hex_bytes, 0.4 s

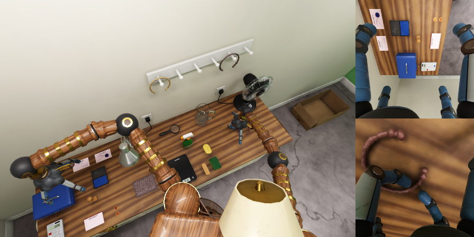R 491 1445 693, 0 100 -1, -100 0 -5, 27, tips 0 -24 163, 145 0 159, 0 23 163, -146 0 157. L -596 981 172, 0 100 0, 93 0 -36, 195, tips 0 110 179, 110 0 179, 0 -110 179, -110 0 179. Camera 2357, -1 88 48, 100 1 0

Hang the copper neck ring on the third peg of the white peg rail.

8057FF8A28008007FEDF680081F8048008008008007E28078008008007EF80D7FB8008007FE000800800800800800800800800800800800800
